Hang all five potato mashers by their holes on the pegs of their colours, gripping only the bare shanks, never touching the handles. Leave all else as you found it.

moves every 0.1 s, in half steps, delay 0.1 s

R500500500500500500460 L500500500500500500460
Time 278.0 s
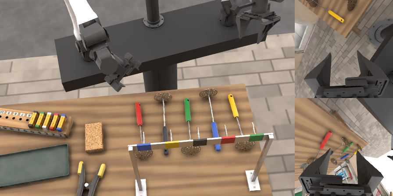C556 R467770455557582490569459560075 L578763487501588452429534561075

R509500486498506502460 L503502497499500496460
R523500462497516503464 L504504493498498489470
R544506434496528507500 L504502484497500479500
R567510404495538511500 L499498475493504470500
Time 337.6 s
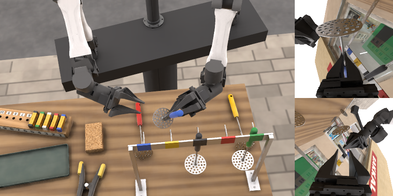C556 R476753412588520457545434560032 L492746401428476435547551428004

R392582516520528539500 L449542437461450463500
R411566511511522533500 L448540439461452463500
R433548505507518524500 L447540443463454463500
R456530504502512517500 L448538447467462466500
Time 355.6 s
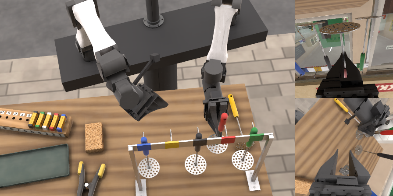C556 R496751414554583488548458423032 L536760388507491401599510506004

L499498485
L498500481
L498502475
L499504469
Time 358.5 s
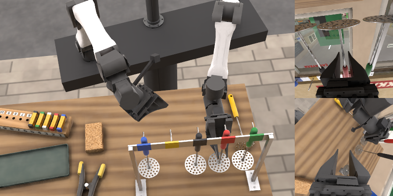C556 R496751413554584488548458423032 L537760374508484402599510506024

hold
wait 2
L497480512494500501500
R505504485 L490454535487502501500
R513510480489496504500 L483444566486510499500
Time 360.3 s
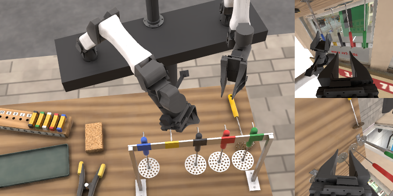C556 R523765404547582468572443461032 L545748423459483411591494459032

R632556477439472517500 L509484668505564485500
R635556485439474517500 L508488635505550487500
R635556494441476515500 L508494600505534489500
R633552503444478514500 L501504566
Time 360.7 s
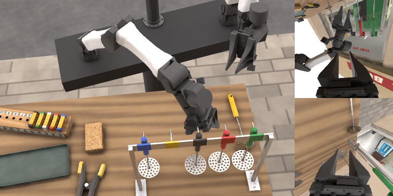C556 R540772402546577456580442483032 L551742444438484423579486440032

R624550512448478511500
R605544518457482509500
R580538518468486505500
R554528508
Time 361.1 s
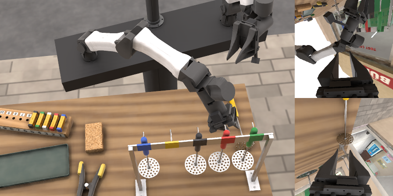C556 R556779405548569446583445504032 L551741450432486428573482434032

R531516499
hold
hold
R504526491495500503500 L500508508
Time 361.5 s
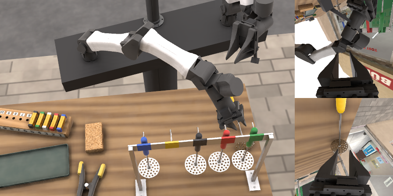C556 R562782408549566443584447511032 L551741451431487429572483433032

R499554494499500506500
R498574489498502508500
R500590484499502506500
R510592484497504503500
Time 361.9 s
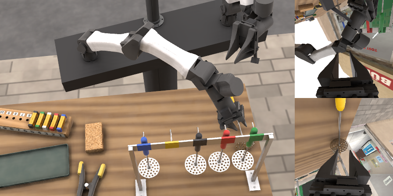C556 R562782408549565442584447511032 L551741451431487429572483433032

R520584486498506500500
R520580492500504500500
R517570498502504502500
R519546496
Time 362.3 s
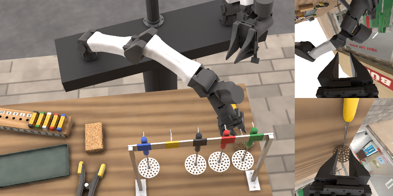C556 R563793407547567442585449510032 L551741451431487429572483433032

R517528498
R515518499
hold
hold
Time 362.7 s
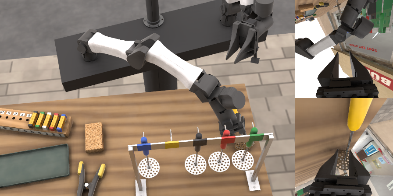C556 R565797406547566442585448510032 L551741451431487429572483433032

hold
hold
R502526509503502505468
hold
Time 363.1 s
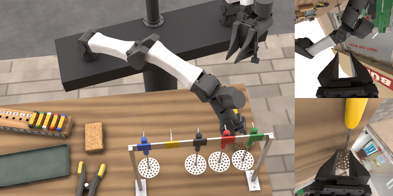C556 R566796405548565441584447510032 L551741451431487429572483433032

hold
hold
hold
hold
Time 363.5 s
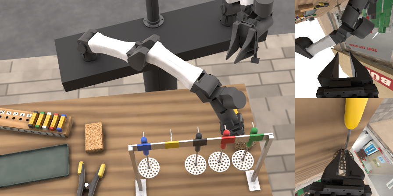C556 R566796405548565441584447510004 L551741451431487429572483433032

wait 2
R500478498500500498500
R497436493500500492500
R487414501507500489500
R475398511518498486500
R463374527528496476500
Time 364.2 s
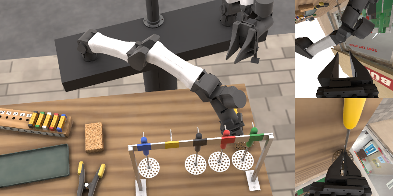C556 R565796405547566442585447509004 L551741451431487429572483433032

R454352531537496465500
R442344532545498457500
R430352536549500454500
R423370540556500453500
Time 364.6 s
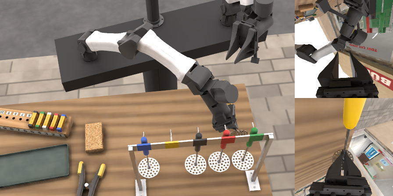C556 R558784410552571453581441502004 L551741451431487429572483433032

R418392547559500456500
R419402549561498456500
R421408552561498458500
R420410554563498459500
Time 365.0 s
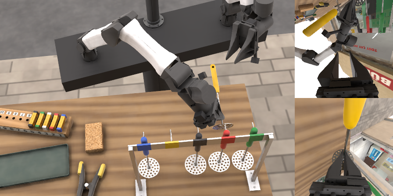C556 R545774414561573469572433485004 L551741451431487429572483433032

R418412553562500461500 L499504506503500503500
R418412553564498461500 L490494490494500499500
R417414551566498462500 L478484470487500495500
R420418547566496464500 L447480453481504492500
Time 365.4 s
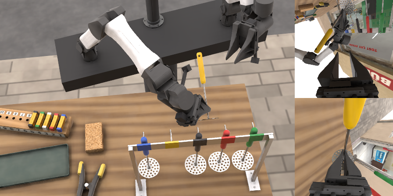C556 R533768418570570485563430467004 L550741451431487429572483433032

R420422547568496464500 L416478436476510488500
R422426546570494464500 L388476425472516488500
R424432544569494466500 L368480423472520488500
R431450542571494469500 L355494424478522487500
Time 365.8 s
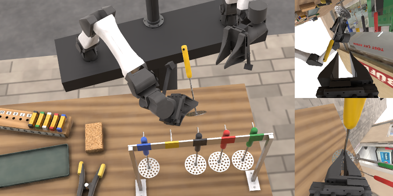C556 R522762421578563502555434449004 L539741445425485436566477428032

R435466534572494471500 L349506425482522488500
R438466527569492468500 L352508428484522488500
R441462517567490466500 L360512431488522489500
R442470510565492468500 L382512441492518492500
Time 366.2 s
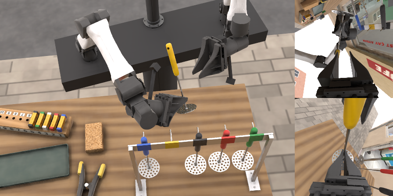C556 R514758423584552517549442434004 L518740437416484448555468422032

R446482502562494469500 L408512453494514492500
R458486495551496475500 L442510468
R469484493 L468510478
R483480494522498483500
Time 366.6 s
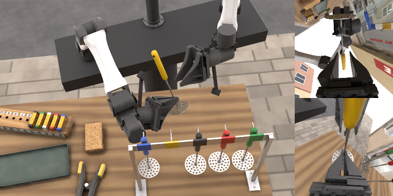C556 R507759423588539529545457422004 L505741431412484456547464419032

hold
hold
hold
R499488494 L487512487503502497500
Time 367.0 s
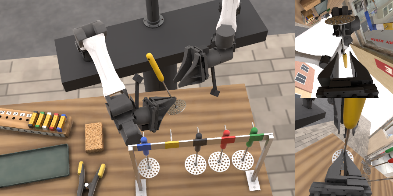C556 R505758423589534531544460419004 L504741431412484456547463420032

L477516485505506495500
L461518475507508495500
L448520468507510495500
L442520464
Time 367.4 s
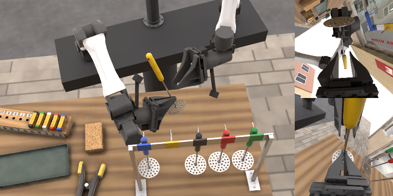C556 R505758423589534531544460419004 L502741429411485457546464419032

L443518462505504497500
L452518469
L465516474
L476514480
